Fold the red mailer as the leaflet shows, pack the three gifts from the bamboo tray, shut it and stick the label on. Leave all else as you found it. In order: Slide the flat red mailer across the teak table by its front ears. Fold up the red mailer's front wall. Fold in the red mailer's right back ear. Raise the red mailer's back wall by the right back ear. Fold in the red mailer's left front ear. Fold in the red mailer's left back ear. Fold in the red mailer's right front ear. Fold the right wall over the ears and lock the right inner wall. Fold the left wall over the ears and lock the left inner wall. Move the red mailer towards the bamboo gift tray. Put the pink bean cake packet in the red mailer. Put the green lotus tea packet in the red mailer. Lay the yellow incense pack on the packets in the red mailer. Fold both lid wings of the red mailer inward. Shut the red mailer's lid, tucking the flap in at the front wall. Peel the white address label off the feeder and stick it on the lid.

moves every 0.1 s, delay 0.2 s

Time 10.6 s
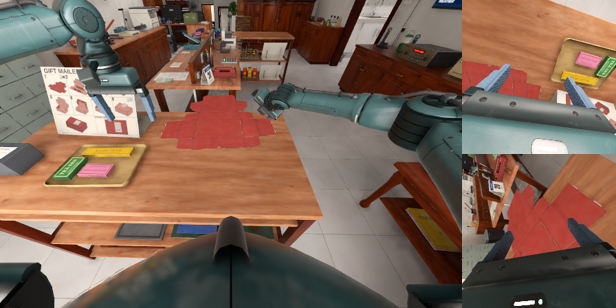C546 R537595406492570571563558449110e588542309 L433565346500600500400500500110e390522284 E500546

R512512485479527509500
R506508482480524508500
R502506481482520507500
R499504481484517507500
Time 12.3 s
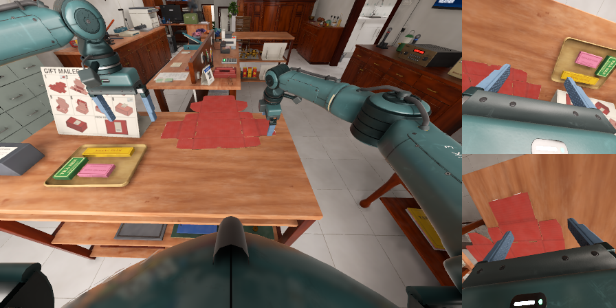C546 R540601391504597523507523403097e574543312 L433572352499600503400499499100e392524287 E500546

R500505499500500500460 L503539538507498502460
R500505500500500500460 L503539538507499501460e519513519
R500505500500500500460 L503540538507499501460e520515518
R500504500500500500460 L502539538507498502460
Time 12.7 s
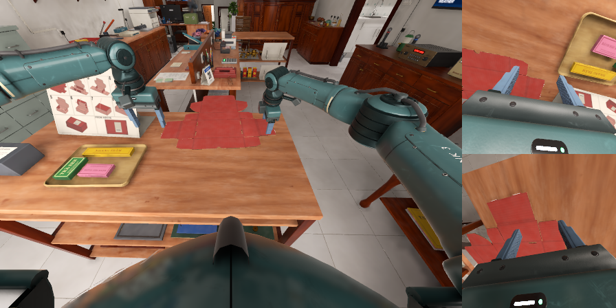C546 R540603391504597523507523403066e574545312 L435586365497599511400497497068e399530295 E500546

R501504500500500500460 L502540538507498502460
R500504500500500500460 L503537536506499502460
R500502500500500500466 L502524523504499501464
hold
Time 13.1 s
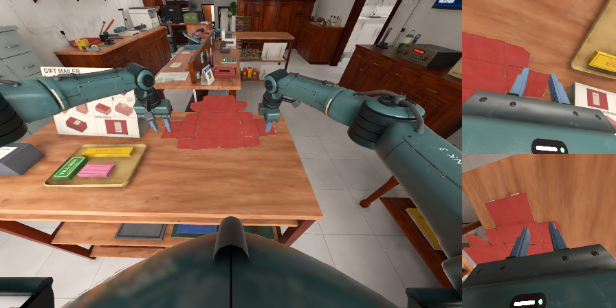C546 R540605391504597523507523403025e574545312 L436604382494598520400495494028e409539303 E500546

hold
L500500500
R500503500 L500503501
R500518500e498506500 L500518502
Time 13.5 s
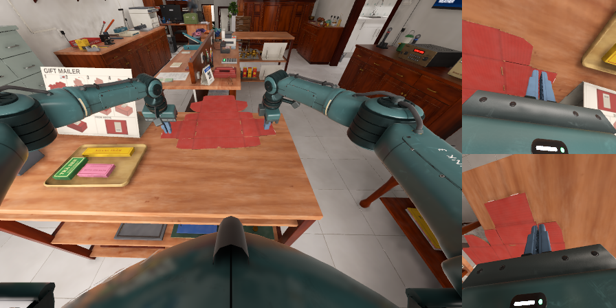C546 R540605391504597523507523403000e574545312 L436606385494597522400495493000e411540304 E500546

R501534500e495514500 L500533502
R501541500500499500500e494519500 L501539502
R500537500 L501535502
R499527500 L501526501
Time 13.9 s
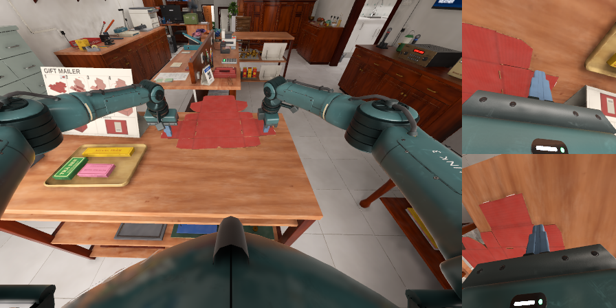C546 R540614391504597523507522403000e573550312 L436615385494597522400495493000e414546305 E500546

R499518500 L500518500
R500509500 L501509500
hold
hold
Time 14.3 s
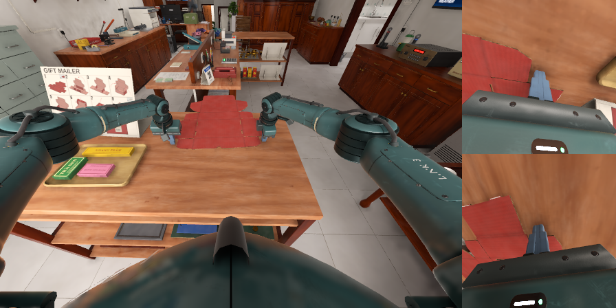C546 R540624391503597524508523403000e570555312 L436623386494597523400495493000e415550306 E500546

R497503498 L503505497
R495502496 L506503495
R492502496 L508502494
R491502496 L509502495
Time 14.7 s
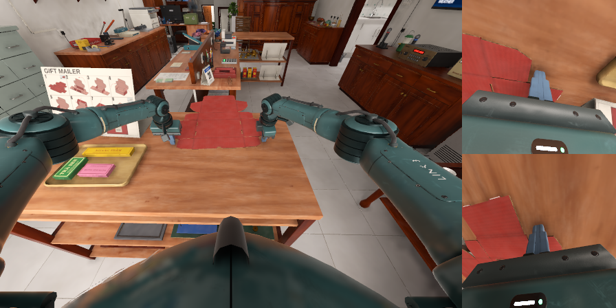C546 R540624390504597524507523403000e571554312 L437623386493597523400495493000e415549305 E500546

L506502498
R496502499
hold
hold
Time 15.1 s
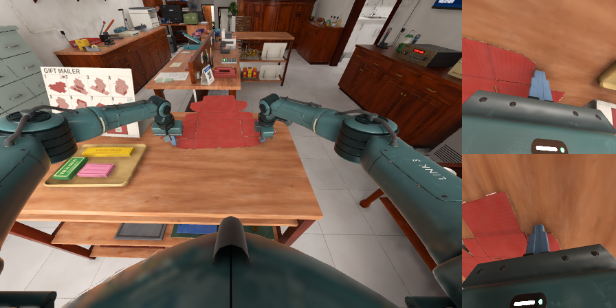C546 R538624390504597523507523403000e571554312 L438623385493597522400495493000e415549305 E500546

R499502493 L505502493e497495500
R501502485499501501500 L508502485
R505503474 L512502473500501500500
R508503466 L515502465
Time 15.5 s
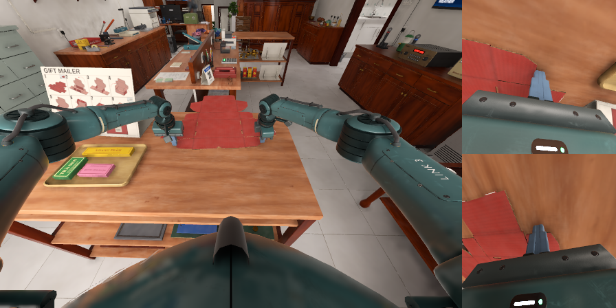C546 R539624387504597523507523403000e575554311 L439623382493597522400495493000e413547304 E500546

R509503460499500500500e541493488 L517502460499502499500
R509504459499501500500e538493486 L518502459
R508504459e532495487 L518502458
R508504459 L518502458499502499500
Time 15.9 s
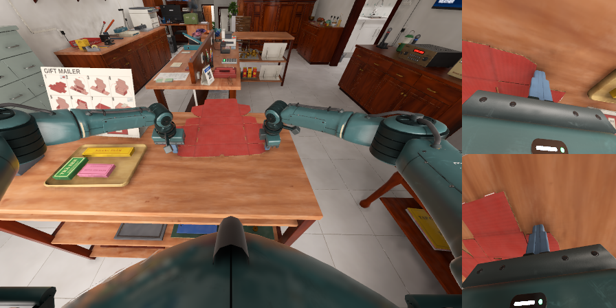C546 R543624373505597524506524403000e591551307 L444623368493597523400494494000e404544299 E500546

R508504459498500501500 L519502458
R508505459 L519502459
R507505459498501501500 L520502458498502498500e493497495
R507505458 L520502458e493496495
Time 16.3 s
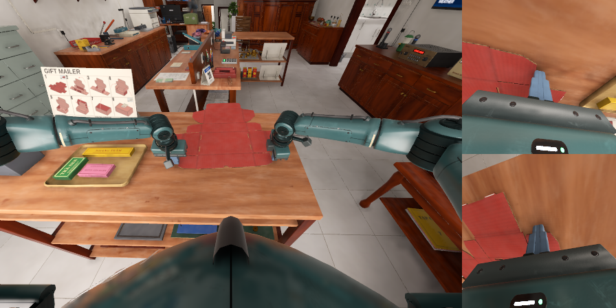C546 R549624358506597524504524403000e604550301 L449624352492597524400493495000e398543295 E500546

R507505458 L520502458499502498500e495499496
R506505458498500502500 L521502458499502498500e496501497
R506505458 L521503457e497502498
R506505457 L521503458498502497500
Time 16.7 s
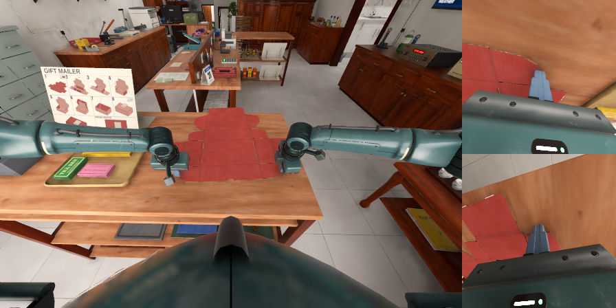C546 R555623340507597524502524403000e613549293 L455623334492597524400492497000e396541293 E500546

R505505459498500502500 L519503464498503497500
R504506460 L516503473
R502506467e511500486 L509502484
R502505474e508499489 L504500491
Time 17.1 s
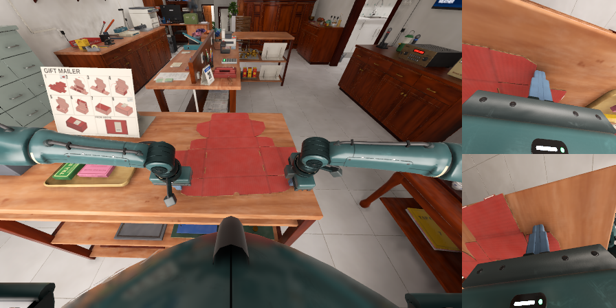C546 R559623326507597524501524403000e621549285 L459623323492597524400492498000e395542292 E500546

R504503485 L501495496
R507499492 L499488499
R508487497 L498482500
R505476500 L498481500
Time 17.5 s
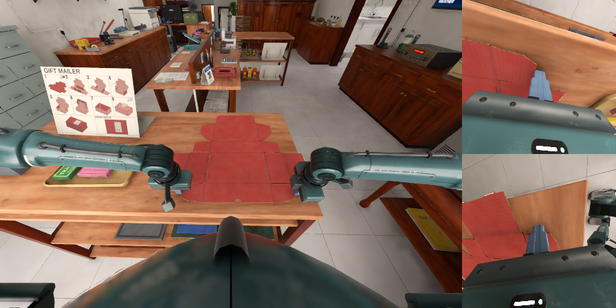C546 R561623320505597523501522403000e625548280 L459620321495597522400495499000e393541291 E500546

R501480501 L499487500
L499495500
hold
hold
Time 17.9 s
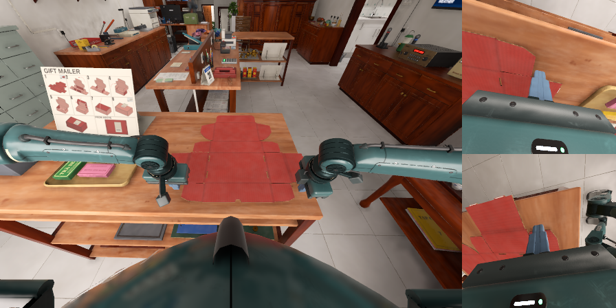C546 R562616320505597522501522403000e626545278 L458616321495597522400495499000e392539289 E500546

R489497494497500501500 L514496514499500500540
R477493488495500501500 L529492528498500499540e528495524
R472491486493500501500e485497521 L538490535498500498540e536492528
R472491486493500501500e485495521 L537490534498500498540
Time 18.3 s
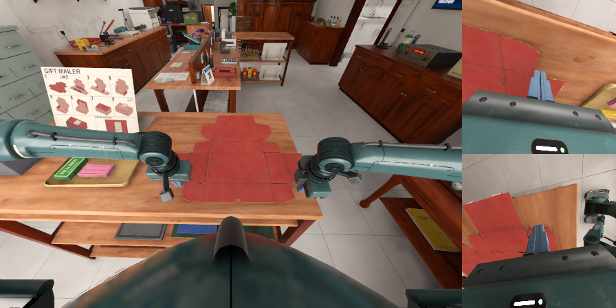C546 R556614317504598518501518402000e624545281 L466613329496598520400496499014e397538294 E500546

R472491486493500502500e483496520 L536490533498500498540
R471492485493500502500e482498520 L536491533498500499540
R472491486493500502500 L536490534498500499540
R472491486493500502500 L537490534498501498540
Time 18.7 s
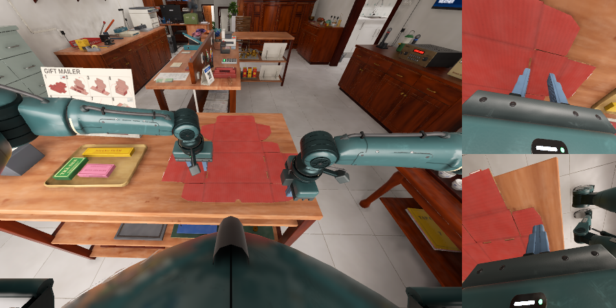C546 R546611312502600509501509400000e617544290 L479610341497598518400497499045e413536304 E500546

R472491486493500501500 L536490534498500498540
R473492487494500501500 L534491531498500498540
R483495491496500501500 L521495519499500499538
L508498508
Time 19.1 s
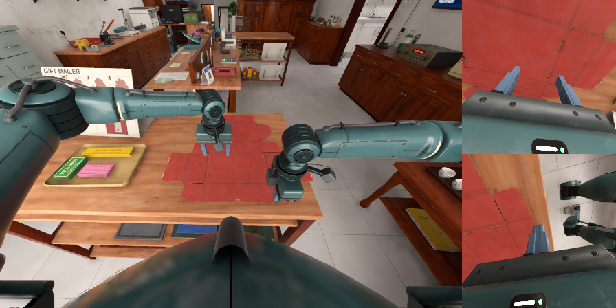C546 R534608306501600500501500400000e608543298 L494606355500599514400500500081e429538310 E500546

hold
hold
hold
hold
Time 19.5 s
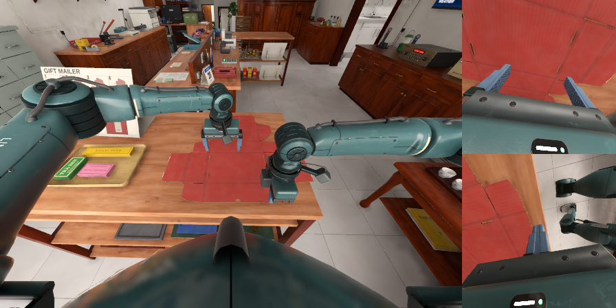C546 R533607305500600498501498400000e607544298 L496605357500599514400500500110e432538311 E500546

hold
R500500501
hold
hold
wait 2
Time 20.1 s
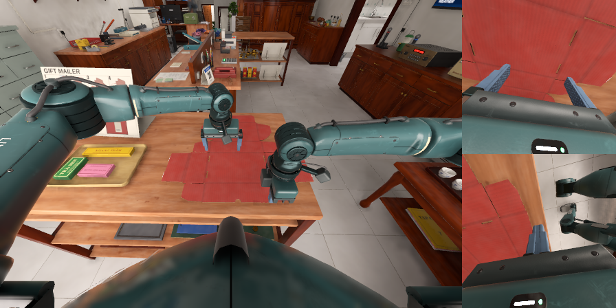C546 R533607305500600498501498400000e607544298 L496605357500599514400500500110e432538311 E500546

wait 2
R502514501 L500516499
R503527503 L500531498
R504534504 L500537497e504517501
R504532504e500513499 L500532498e503512499
R502524502 L500524499500501500500
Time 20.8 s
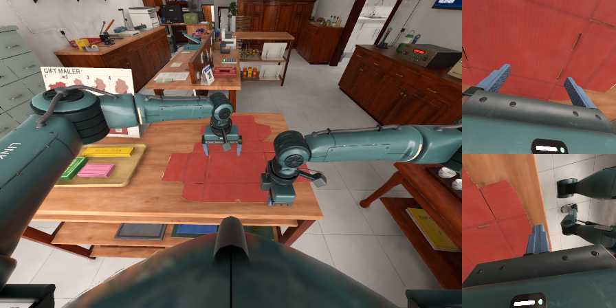C546 R534617306500600498501498400000e607548298 L496617356500599514400500500110e433543311 E500546

R501515501 L500517500
R500510500 L500514500
R500509500 L500512500
L499511500
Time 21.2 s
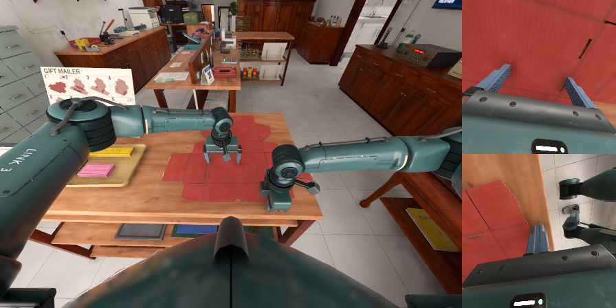C546 R534624307500600498501498400000e607551298 L496623356500599514400500501110e434547311 E500546

R500505500
hold
hold
R500504503 L499512500
R500503506 L499514500
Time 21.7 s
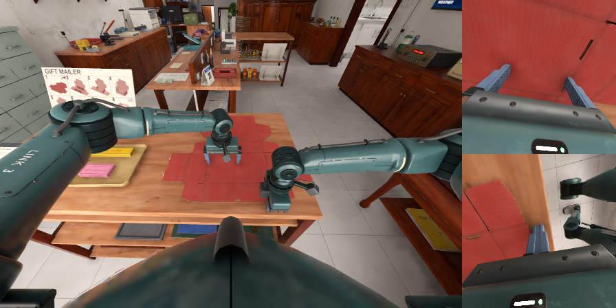C546 R534624307500600499501499400000e607552298 L496623357500599514400500501110e434547312 E500546

R500502509
R499501512
hold
R500500506
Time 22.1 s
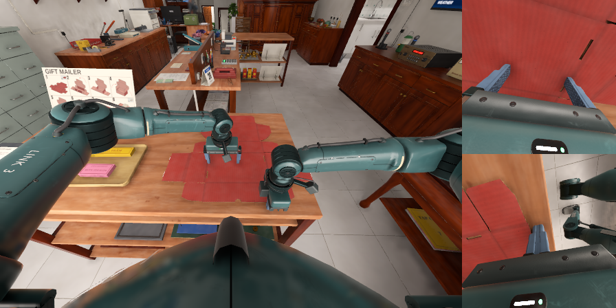C546 R534624309500600498501498400000e607552299 L496623357500599514400500501110e434547312 E500546

R500497504501500500500
R500494505503500500500
R500489507509500500500
R500486508514500500500
